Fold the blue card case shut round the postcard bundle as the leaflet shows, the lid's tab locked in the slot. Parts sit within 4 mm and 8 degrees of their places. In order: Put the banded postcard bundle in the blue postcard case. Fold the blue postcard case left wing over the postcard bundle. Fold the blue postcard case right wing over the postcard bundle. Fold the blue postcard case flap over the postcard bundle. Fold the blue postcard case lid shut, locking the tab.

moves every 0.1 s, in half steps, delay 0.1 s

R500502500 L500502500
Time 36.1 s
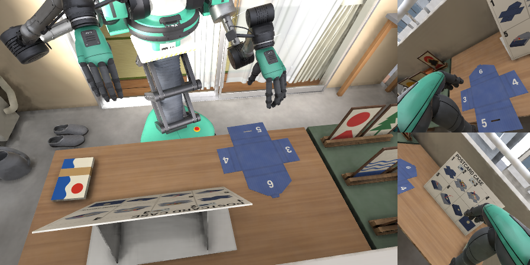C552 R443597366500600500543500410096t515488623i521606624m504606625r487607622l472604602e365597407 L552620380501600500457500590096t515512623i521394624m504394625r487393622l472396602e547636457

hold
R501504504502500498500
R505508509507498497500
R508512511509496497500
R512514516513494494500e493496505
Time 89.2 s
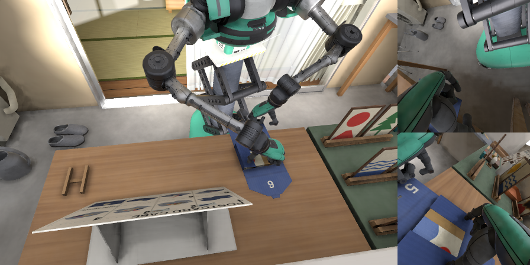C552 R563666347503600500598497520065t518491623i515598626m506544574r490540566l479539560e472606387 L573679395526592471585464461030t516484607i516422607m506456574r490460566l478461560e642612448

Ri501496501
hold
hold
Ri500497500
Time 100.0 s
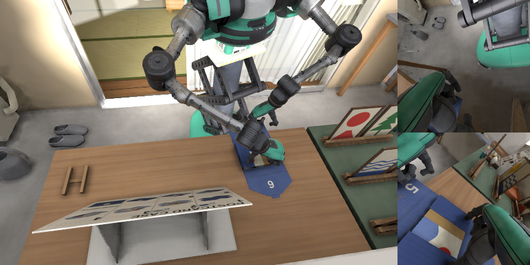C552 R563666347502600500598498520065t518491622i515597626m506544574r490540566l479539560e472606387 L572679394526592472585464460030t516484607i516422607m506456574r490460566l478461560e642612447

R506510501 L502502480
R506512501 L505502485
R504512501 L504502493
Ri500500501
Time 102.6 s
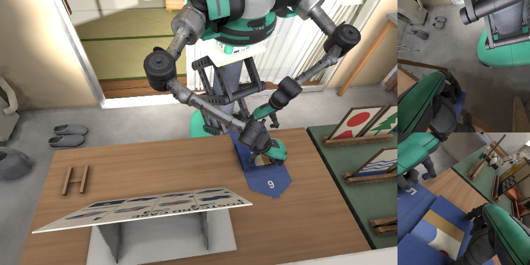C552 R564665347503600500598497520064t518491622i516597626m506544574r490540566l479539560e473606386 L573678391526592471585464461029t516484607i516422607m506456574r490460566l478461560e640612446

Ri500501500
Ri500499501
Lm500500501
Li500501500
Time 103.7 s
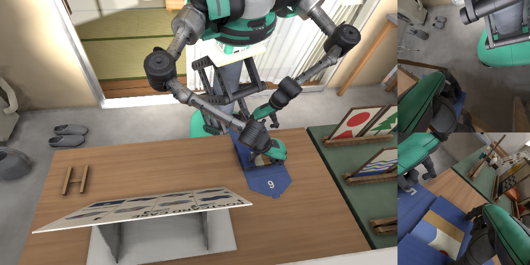C552 R564666347503600500598497520064t518491622i515597626m506544574r490540566l479539560e473606386 L573678391526592472585464461029t516484607i516422607m506457574r490460566l478461560e640612446

Ri500499501
hold
hold
hold
hold
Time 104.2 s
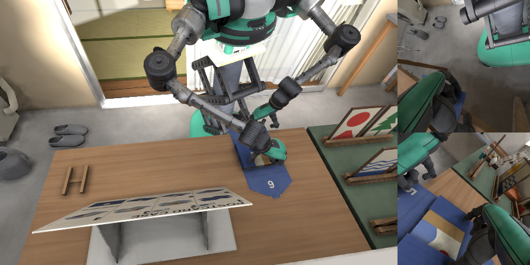C552 R564665347503600500598497520064t518492622i515596626m506544574r490540566l479539560e473606386 L573678391526592472585464461029t516484607i516422607m506456574r490460566l478461560e640612446

Ri500501500
hold
Ri500501499
Ri500502499
Ri500503499
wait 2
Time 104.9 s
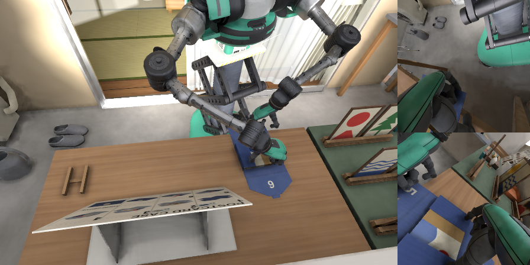C552 R564666347503600500598497520064t518492622i515598626m506544574r490540566l479539560e473606386 L573678391526592472585464461029t516484607i516422607m506456574r490460566l478461560e640612446

hold
Ri500499500
Li500500501
Ri500497501
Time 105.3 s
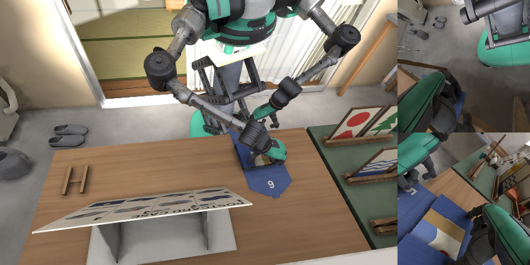C552 R564666347503600500598497520066t517492622i515601625m506544574r490540566l479539560e473606386 L573678391526592472585464461030t516484607i516422608m506456574r490460566l478461560e640612446

Ri501496501
Li500500499
Ri501495501 Li500500499
Ri500495501 Lm500500501
Ri500494501
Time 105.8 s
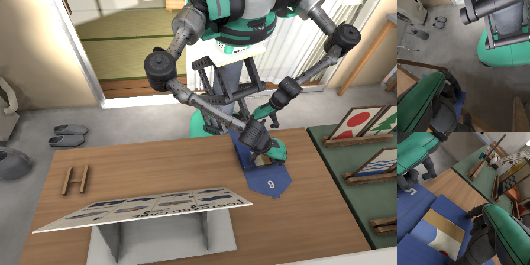C552 R564666347503600500598497520066t517492622i516600625m506544574r490540566l479539560e473606386 L573678391526592472585464461030t516484607i516422608m506456574r490460566l478461560e640612446

Ri500494502
Ri500493502 L500504500500500498500
hold
hold
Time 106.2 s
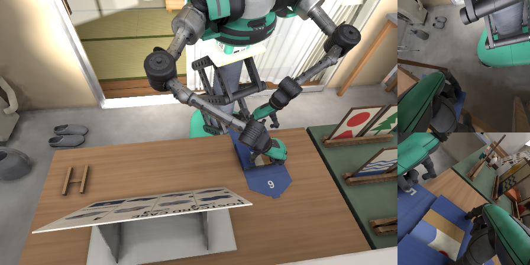C552 R564666347503600500598497520065t517492622i515598626m506544574r490540566l479539560e473606386 L573678391526592472585464461029t516484607i516422607m506457575r490460566l478461560e640612446

Lm500499500
Ri500496501
Rt499500500
Ri500497500
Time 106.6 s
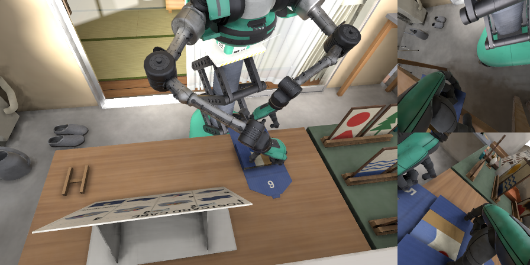C552 R564665347503600500598497521064t517492622i515597626m506544574r490540566l479539560e473606386 L573678391526592472584464461030t516484607i516422607m506456574r490460566l478461560e640612446

Ri500498500
Ri500499500
hold
R498514502502500500500
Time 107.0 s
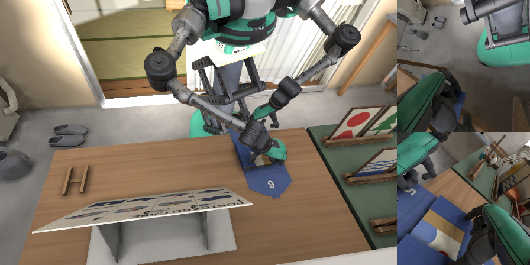C552 R564665347503600500598497520064t517492622i515597626m506544574r490540566l479539560e473606386 L573678391526592472584464461030t516484607i516422607m506456574r490460566l478461560e640612446

R496514501503500495500
R498512500501500494500i501499500
Ri501500500 Lm499500501
R502510500t500501501 L500504498
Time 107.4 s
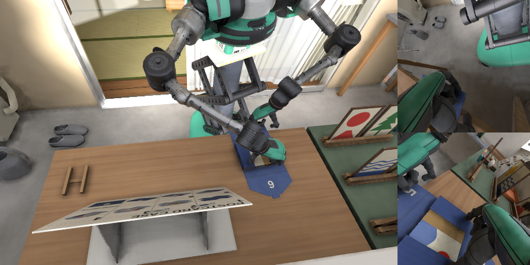C552 R564666347506600501598493520064t517491622i515596626m506544574r490540566l479539560e472607387 L573678391526592472584464460030t516484607i516422607m506456574r490460566l478461560e640612446

hold
R503510503
R505510503i500501500 Li500501500
hold
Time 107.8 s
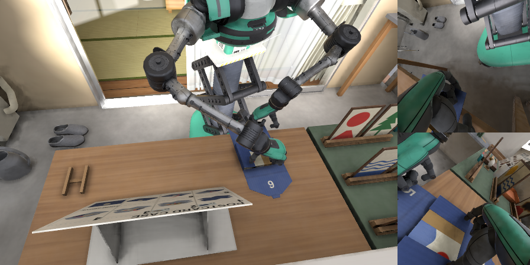C552 R565666347506600501598494520065t517490623i516597626m506544574r490540566l479539560e473607387 L573678391526592472585464461029t516484607i516422607m506457575r490460566l478461560e640612446

Rt500501500
hold
Lm501500500
Ri501500500
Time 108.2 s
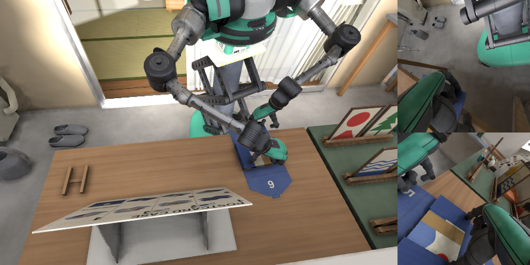C552 R565666347506600501598494520066t517490623i515598626m506544574r490540566l479539560e473607386 L573678391526592472584464461029t516484607i516423608m506457575r490460566l478461560e640612446

Rt501502500
Lm500499500
hold
Ri500500499 Li500499500
hold
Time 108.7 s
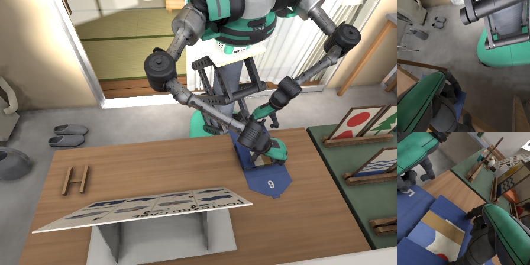C552 R565666347506600501598494520065t517491622i516599626m506544574r490540566l479539560e473607386 L573678391526592472584464460029t516484607i516423608m506456574r490460566l478461560e640612446

hold
Ri500499501
Rt501501500i501496502
hold
